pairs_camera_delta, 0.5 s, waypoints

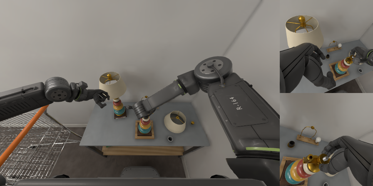R 41 126 617, -1 67 74, 48 -65 59, 23, tips 11 21 104, 21 57 106, 5 58 105, -9 34 52, -18 33 48. L -161 50 472, 64 67 37, -3 50 -86, 23, tips 13 -15 91, 14 -64 91, 5 -37 63, -8 -33 55, -18 -33 50. Base. Head 0 48. Camera 857, 0 -67 -74

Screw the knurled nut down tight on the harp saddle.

R: position x=+1 y=+0 z=+0 rotation rx=+0.0 ry=-33.1 rz=-37.0 grip=+4 thumb thumb_x=+1 thumb_y=-2 thumb_z=+0 index index_x=+0 index_y=+2 index_z=+0 middle middle_x=+0 middle_y=+2 middle_z=+0 ring ring_x=+0 ring_y=+0 ring_z=+1 little little_x=+0 little_y=+0 little_z=+1 | L: position x=+1 y=+1 z=+0 rotation rx=+0.0 ry=+0.0 rz=+0.0 grip=+1 thumb thumb_x=+0 thumb_y=+0 thumb_z=+0 middle middle_x=+0 middle_y=+0 middle_z=+0 ring ring_x=+0 ring_y=+0 ring_z=+0 little little_x=+0 little_y=+0 little_z=+0 | base forward=+0 left=+0 turn_left=+0.0
